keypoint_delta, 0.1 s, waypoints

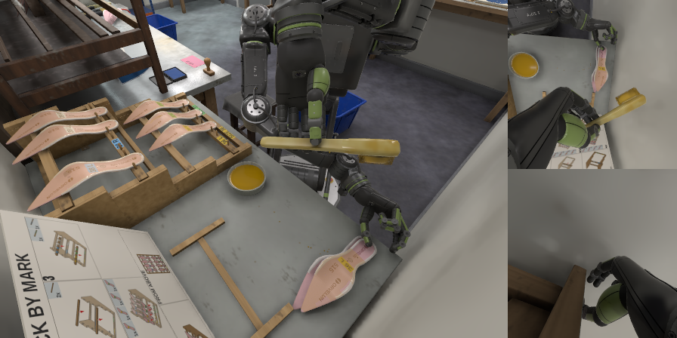R 299 569 265, -25 21 -95, 96 -7 -27, 40, tips 14 20 125, 23 74 126, 6 75 125, -10 40 66, -22 39 60. L 83 230 260, -4 35 -94, -20 -92 -34, 3, tips 15 -41 123, 21 -58 126, 4 -60 125, -14 -60 122, -28 -65 110. Base. Camera 1387, -1 75 67, 100 1 0

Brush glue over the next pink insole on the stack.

R499504499495505503503504500t511498500m500500500r500500500l500500500 L502500500501504502499496498t504481492i499514495m499501500r500502500l500500500 B500500500
